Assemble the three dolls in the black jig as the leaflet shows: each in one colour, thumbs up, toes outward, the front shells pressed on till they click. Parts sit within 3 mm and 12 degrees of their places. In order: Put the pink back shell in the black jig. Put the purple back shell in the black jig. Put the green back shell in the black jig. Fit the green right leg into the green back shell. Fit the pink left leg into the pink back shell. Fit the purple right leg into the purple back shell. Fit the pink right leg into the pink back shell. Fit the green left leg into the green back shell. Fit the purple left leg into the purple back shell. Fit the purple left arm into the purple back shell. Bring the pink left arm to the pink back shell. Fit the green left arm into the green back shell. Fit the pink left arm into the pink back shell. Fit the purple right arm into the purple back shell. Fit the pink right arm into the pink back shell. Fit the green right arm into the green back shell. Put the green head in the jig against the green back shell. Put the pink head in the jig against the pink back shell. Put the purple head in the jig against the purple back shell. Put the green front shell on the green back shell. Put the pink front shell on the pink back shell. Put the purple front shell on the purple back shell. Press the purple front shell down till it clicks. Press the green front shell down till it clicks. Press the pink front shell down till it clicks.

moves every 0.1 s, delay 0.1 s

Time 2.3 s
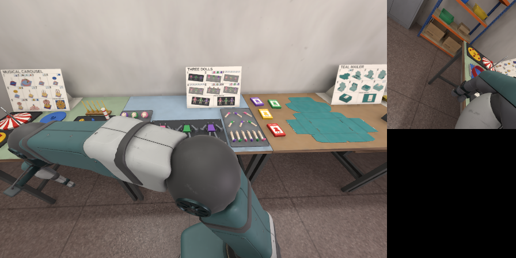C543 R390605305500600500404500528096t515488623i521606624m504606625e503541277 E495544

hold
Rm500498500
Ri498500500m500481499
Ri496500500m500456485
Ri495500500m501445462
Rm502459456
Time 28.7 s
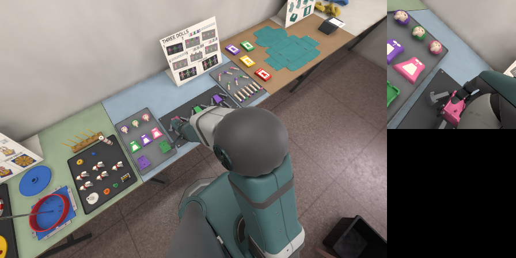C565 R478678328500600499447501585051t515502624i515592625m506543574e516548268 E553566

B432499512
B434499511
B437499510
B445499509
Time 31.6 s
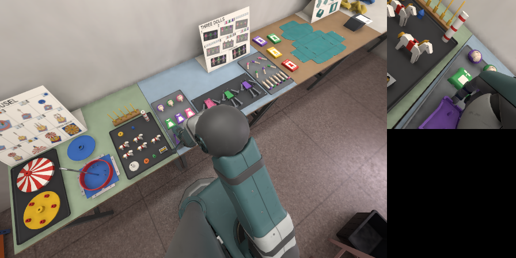C565 R477695327499600499446500584047t515504624i515590625m506543574e513560279 E553566

Rt500505500i500495500
Rt500505500i500495500
Rt500499500i500499500
Rt500504500i500495500m500500499
Rt500510500i501490500m500500497
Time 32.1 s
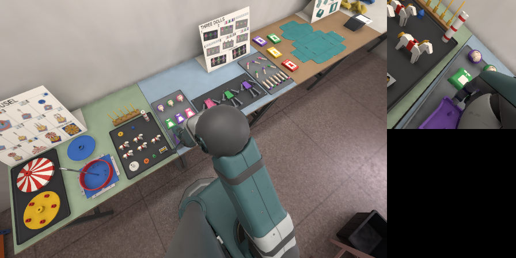C565 R477695327499600499446500584044t515506624i515587625m506543574e513560279 E553566

Rt500515500i501487500
Rm500500497
Rt501514499i501486499m500500497
Rm500500497
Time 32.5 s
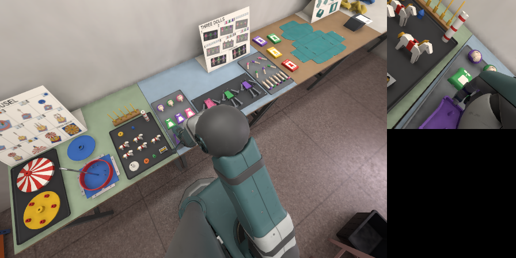C565 R477695327499600499446500584041t515508625i515586625m506543571e513560279 E553566

R500497500m500500497
R500494500m500500497
R501485500
R502474501m500500497
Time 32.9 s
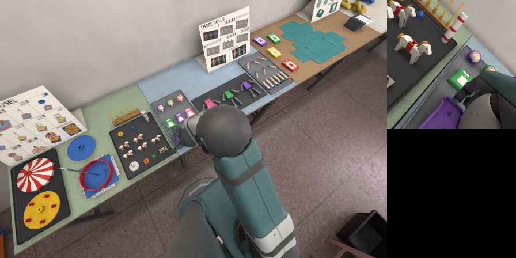C565 R477694327499600500446500584042t515508624i515585625m506543567e514558278 E553566

R506464505500502500500
R513460513500504500500
R518464517500505500500m500501498
R518473517500505500500
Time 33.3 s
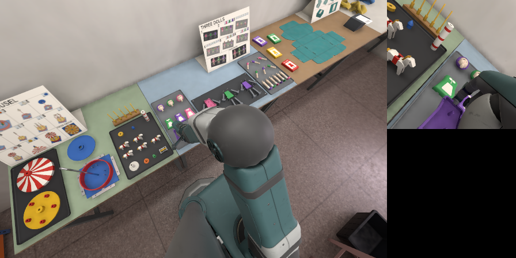C565 R481679331499600500450500586042t515508624i515585625m506543565e521548272 E553566

R513484512500504500500
R507493506
hold
hold
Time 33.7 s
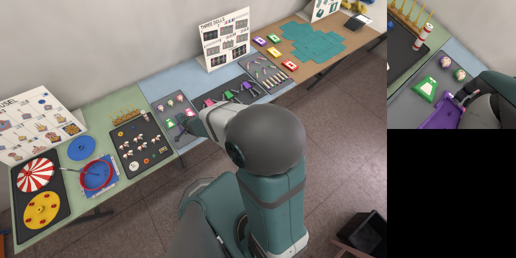C565 R485674334499600500453500588042t515508624i515585625m506544563e524546270 E553566

hold
B501500500
B506500501
B514500501
B522500502
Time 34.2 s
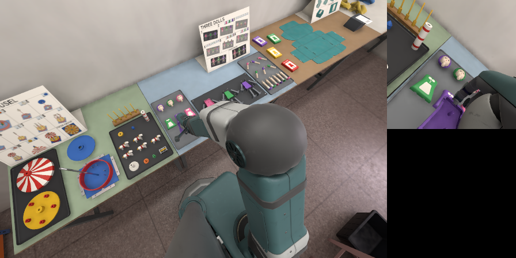C565 R485674335499600500453500588042t515508624i515585625m506544563e525546271 E553566

B529500502
B536500503
B543500504
B549500504
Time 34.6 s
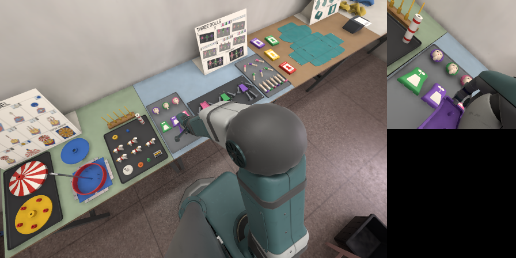C565 R485674335499600500453500588042t515508624i515585625m506544563e526546272 E553566

B555500505
B560500505
B565500506
B568500506
